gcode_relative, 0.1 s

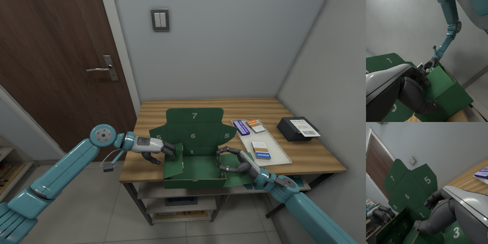R 458 -162 77, 4 100 -7, 99 -2 15, 45, tips 20 19 124, 21 79 125, 7 80 125. L 458 53 97, 3 -40 -92, -6 92 -40, 43, tips 15 -17 124, 21 -74 125, 4 -76 125. Base. Head -2 42. Camera 166 -3 550, 74 -3 -67, -4 -100 0

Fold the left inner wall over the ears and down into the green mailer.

T1 G91 G1 X0.0 Y0.0 Z0.0 A0.0 B0.0 C0.0 S49.0
T2 G91 G1 X-0.1 Y-2.8 Z-7.6 A3.8 B0.2 C0.0 S45.2
